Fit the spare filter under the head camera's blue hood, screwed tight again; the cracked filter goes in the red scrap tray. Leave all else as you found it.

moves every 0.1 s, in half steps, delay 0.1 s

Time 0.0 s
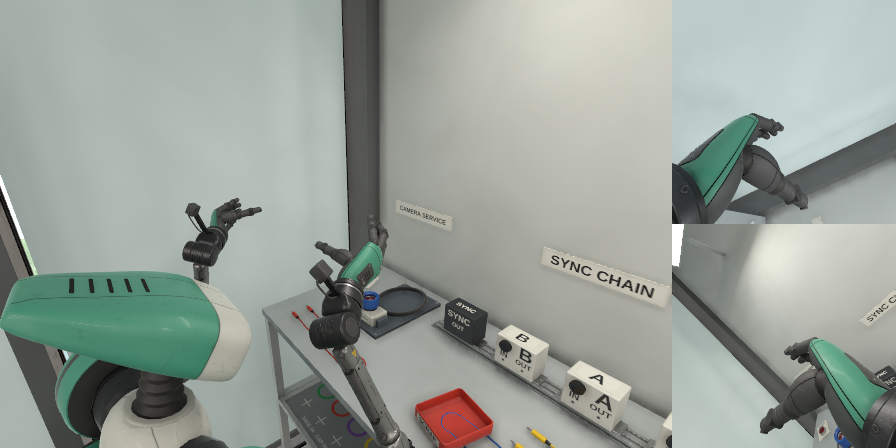C521 R501571417466483593591470528096t515488623i521606624m504606625r487607622l472604602e523663343 L432577493572483568569499427096t515512623i521394624m504394625r487393622l472396602e396669448

hold
R498494499e491500507 L498494499e513498494
R496482495e476498516 L498482496e535492481
R496468495501500498500e464488518 L496466495501500498500e545482468
R496456495e460476513 L496456495e543470460
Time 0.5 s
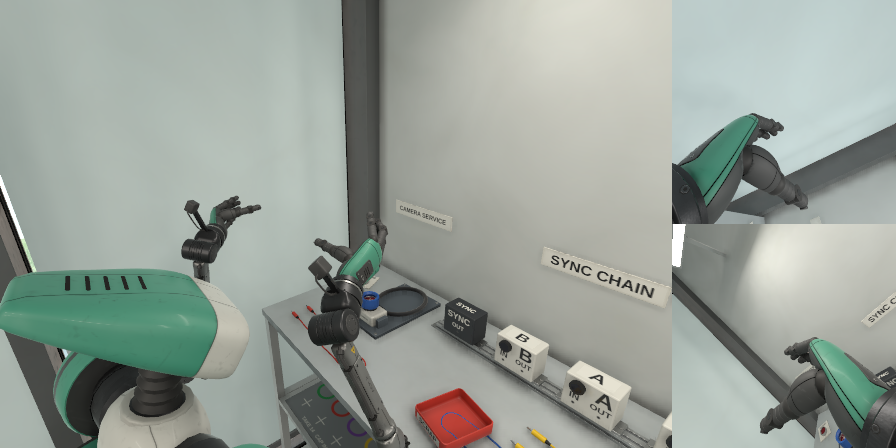C521 R501568416466483593591469528096t515488623i521606624m504606625r487607622l472604602e521663345 L432574493572483567568499427096t515512623i521394624m504394625r487393622l472396602e400668447

R496448495e458466512 L495450497e543458460
R498446499e461460511 L497446498e542452462
R500452500e465462507 L500450500e533452464
R502458501500500500500e469464500 L502458501e521458466
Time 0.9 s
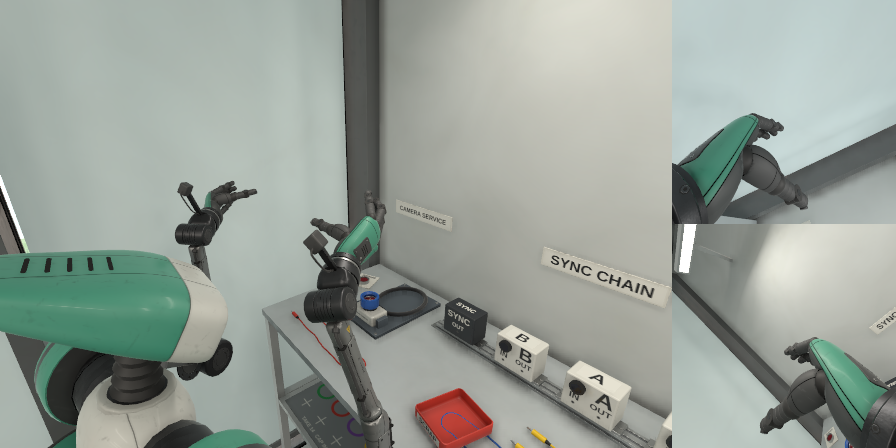C521 R500556416466483592591469528096t515488623i521606624m504606625r487607622l472604602e513655348 L431562492572482567568499427096t515512623i521394624m504394625r487393622l472396602e409659439

R502460501e472466497 L500462500e515460467
R500460500e474464496 L500460500e515460467
R500460500e474464496 L500460500e517458468
R500462500e474464496 L502462501e514458469
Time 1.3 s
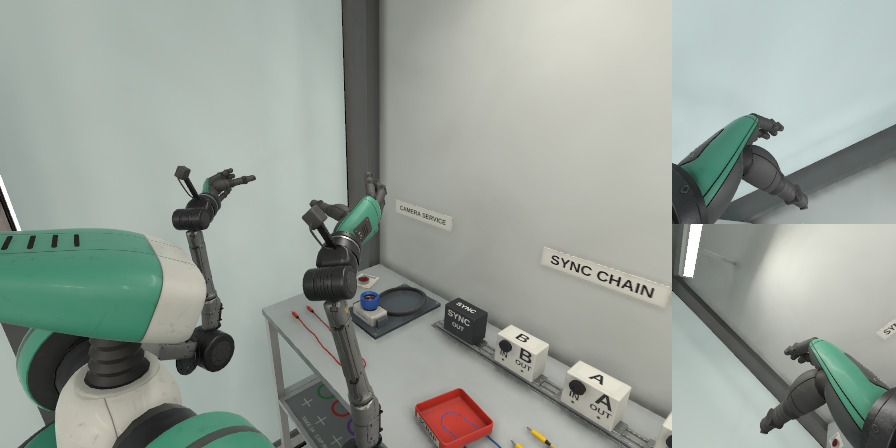C521 R500547416466483592591469528096t515488623i521606624m504606625r487607622l472604602e507647348 L431553492572482567568499427096t515512623i521394624m504394625r487393622l472396602e414649432

R499460502e475462499 L502460501e516456470
R501462503e475464499 L501462503e516456470
R502462501e474464501 L501462503e517456468
R503462502499500502500e473462502 L502462501e520452467
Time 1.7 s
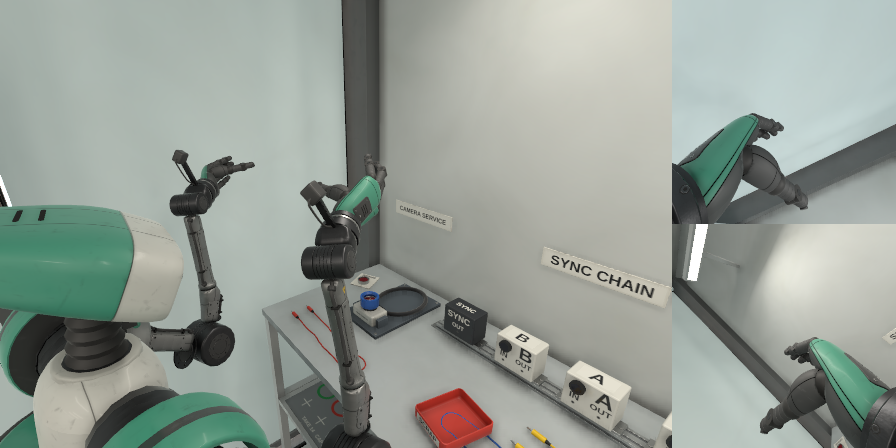C521 R500539416466483592591469528096t515488623i521606624m504606625r487607622l472604602e501639348 L432545493572482567568499427096t515512623i521394624m504394625r487393622l472396602e417639425

R503462502e470464503 L502464501e522452464
R501472503e468472499 L502472501e520458459
R501484503e469482498 L503484502499500502500e522468460
Re477494503 L501496503e519482472
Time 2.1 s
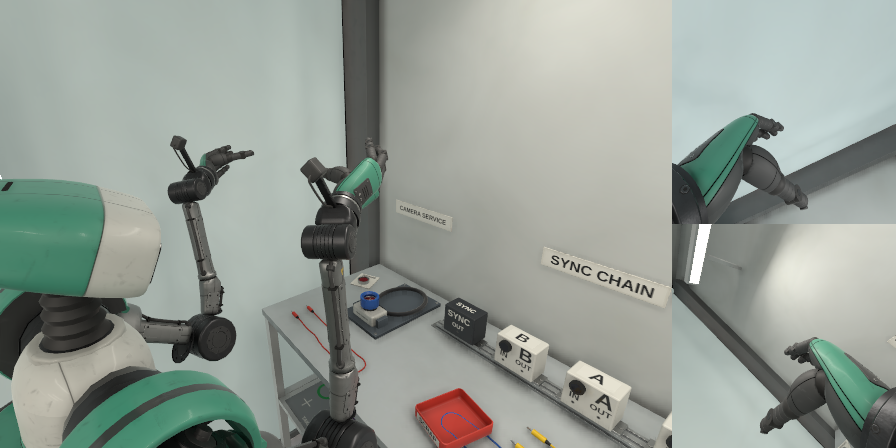C521 R501532417466483592591469528096t515488623i521606624m504606625r487607622l472604602e495632348 L432538493572482567568499427096t515512623i521394624m504394625r487393622l472396602e421629417

R503502502 L501502503
hold
hold
hold
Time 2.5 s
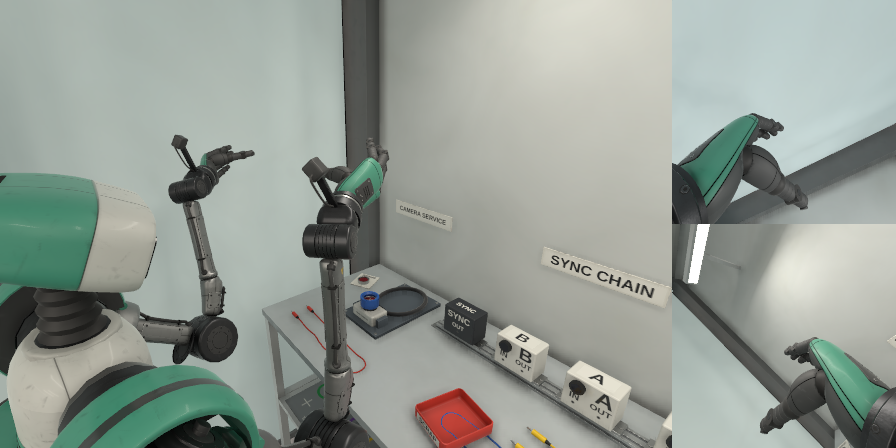C521 R501532417466483593591470528096t515488623i521606624m504606625r487607622l472604602e492632348 L432538494572483567568500427096t515512623i521394624m504394625r487393622l472396602e424627414

B501500498
B506503488
B514506472
B522510456
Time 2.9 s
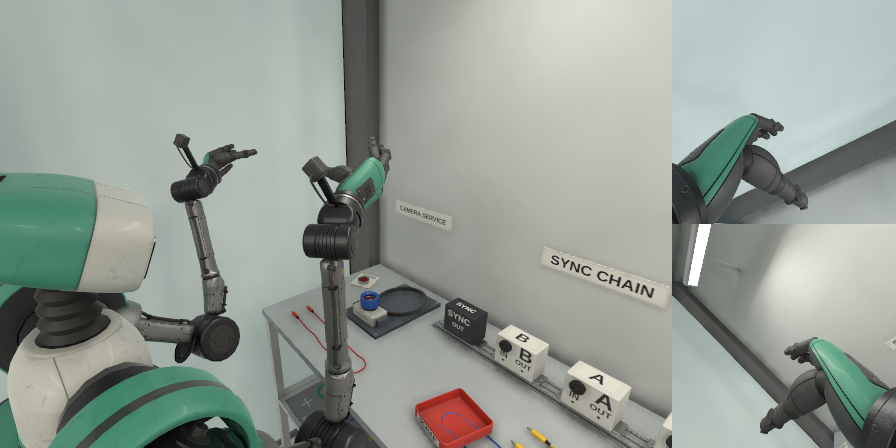C521 R503531415468482593592469525096t515488623i521606624m504606625r487607622l472604602e493631348 L436538493574483565566500425096t515512623i521394624m504394625r487393622l472396602e425627414

R505502510 B529512444
B533514436
L503500502 B534514433
B533513435
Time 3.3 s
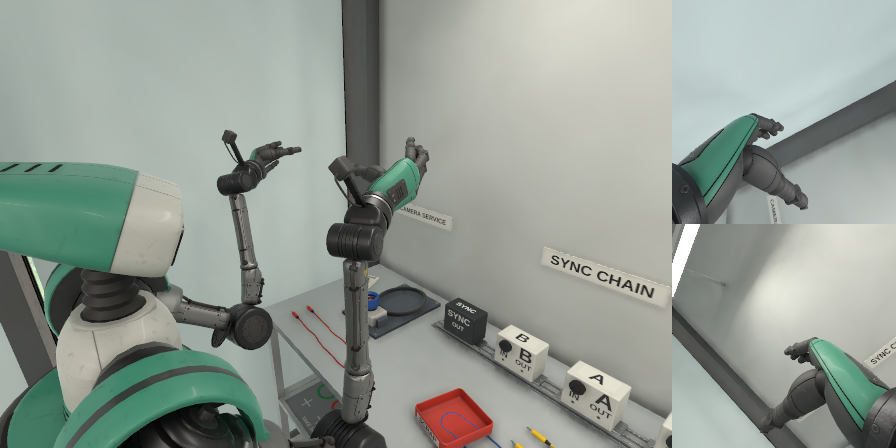C521 R521532412485483597595470509096t515488623i521606624m504606625r487607622l472604602e498631347 L469538501584483552552499415096t515512623i521394624m504394625r487393622l472396602e442627423

R499498495500500500500 B529511443
B522509455
B514506471
B506503488
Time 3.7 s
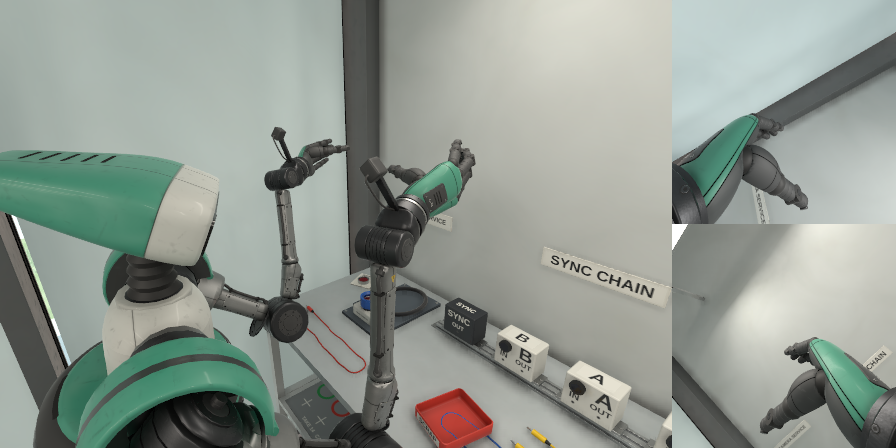C521 R538532406501483599595470494096t515488623i521606624m504606625r487607622l472604602e504631344 L500539501591483538538499408096t515512623i521394624m504394625r487393622l472396602e462627429

hold
hold
hold
hold
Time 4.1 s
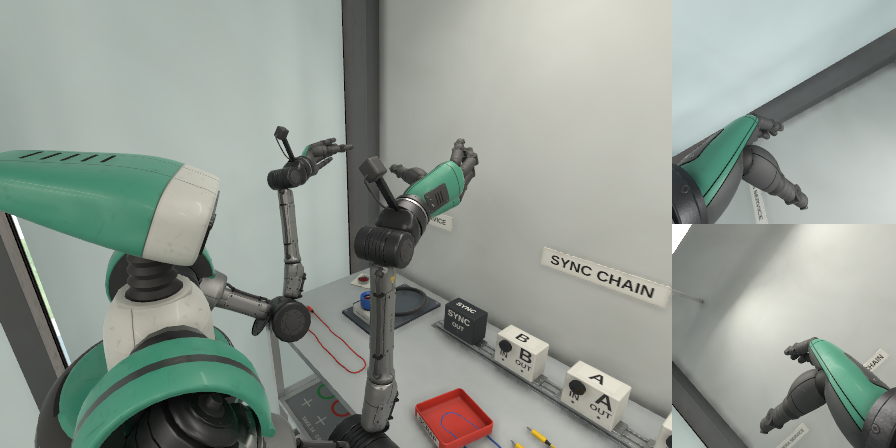C521 R537532404501483599595469493096t515488623i521606624m504606625r487607622l472604602e505631344 L500538500591483537538500407096t515512623i521394624m504394625r487393622l472396602e465627429

hold
hold
Li501500500r500508501l500501501
Li502500500m501500500r500538496l502520507
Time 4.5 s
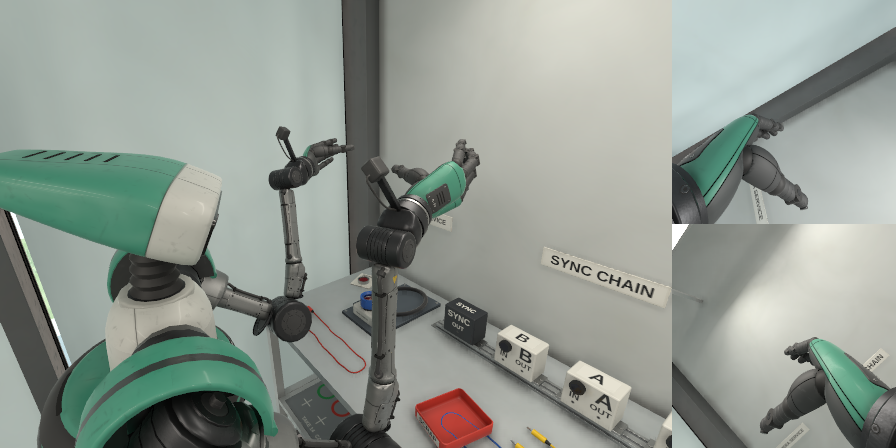C521 R538532405502483599595470493096t515488623i521606624m504606625r487607622l472604602e505631344 L501538501591483537538499407096t515512623i521394624m504394625r487393622l472396602e465627429

Lm502500500r502562471l505552498
Li502500500r503551451l507561471
Lr503524453l505539452
Lr501504474l502512465
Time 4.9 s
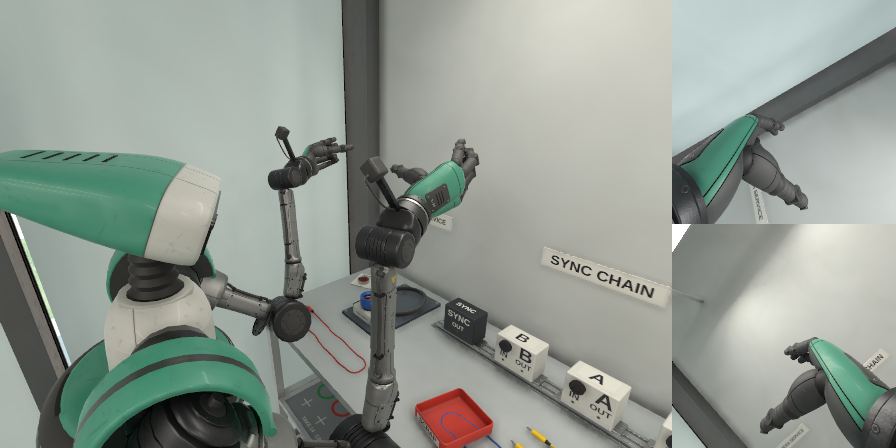C521 R538532405502483599595470493096t515488623i521606624m504606625r487607622l472604602e505631344 L501538501591483537538499407096t515512623i524395624m506394625r490459582l478458587e465627429

Ll500499484
hold
Rm500499500 Ll500499497
Ri498500500m500485500r500492501l500499501
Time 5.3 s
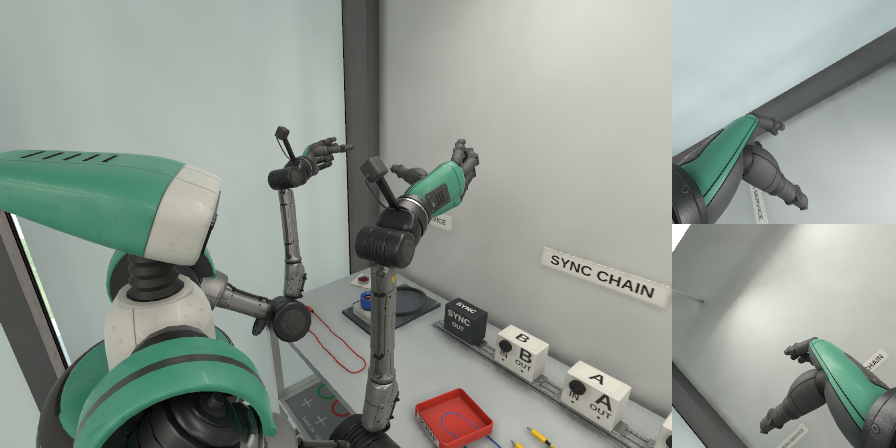C521 R538532405502483599595470493096t515488623i521606624m504606625r487607622l472604602e505631344 L501538501591483537538499407096t515512623i524395624m506394625r490460567l479461561e465627429

Ri496500500m500453485r500462496l502480507
Ri495500500m501446465r502438471l505448498
Rm502461454r502449450l507439471
Ri498500500m502484466r503477452l505461452
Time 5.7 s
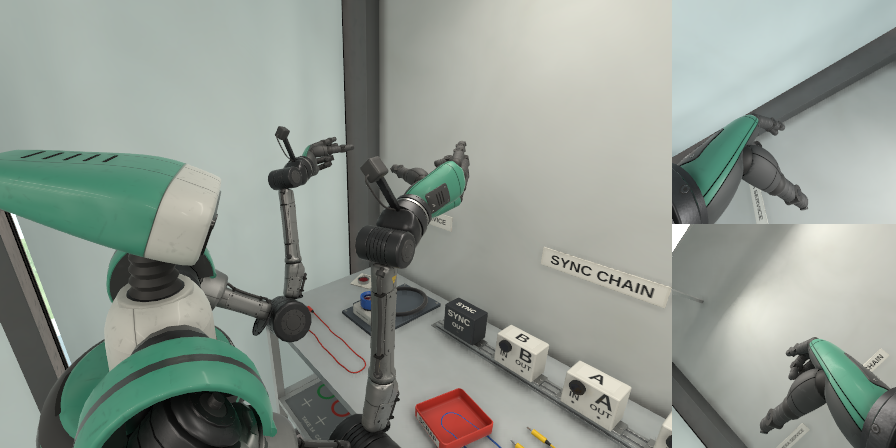C521 R538532405502483599595470493076t515488623i517605624m505552599r488551604l475563606e505631344 L501538501591483537538499407096t515512623i524395624m506394625r490460566l478461560e465627429

Rl502488465
Rr500500492l500501484
Rr500500498
R499508502495498501500t500505501i500495501l500501497e508500486 L501506498502502504500t500495501i500509501m500506500e491508511
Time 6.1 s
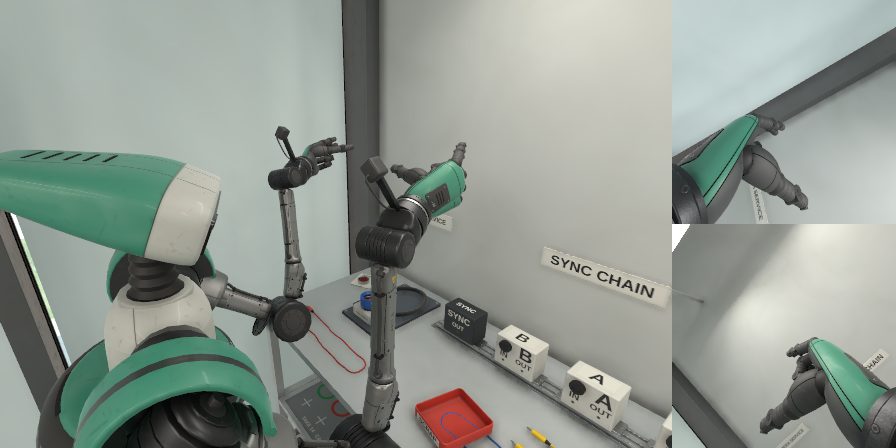C521 R538532405502483599595470493072t515488623i515605624m506543575r490540567l479539562e505631344 L501538501591483537538499407096t515512623i524395624m506394625r490460566l478461560e465627429

R499524506485496502500t500511502i500489502e523496462 L504520498504508512500t500489501i500514501m500511500e472522532
R500546512474494505500t500508501i500492501e538492432 L507538497509514524500t500489501i500513500m500512500e449536553
R501568517464490506500t500505500i500494500e547484409 L509554496513520533500t500489500i500504500m500511500e427542571
R503586523458488508500t500503500e535488423 L513566494515526542500t500495500i500503500m500505500e407542584
